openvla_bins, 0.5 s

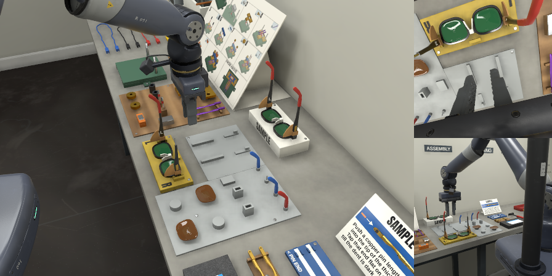R -40 -53 928, 3 78 63, -35 -58 74, 24. Base. Camera 657, -3 -78 -62

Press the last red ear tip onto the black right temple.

185 187 80 128 130 126 56 128 128 128
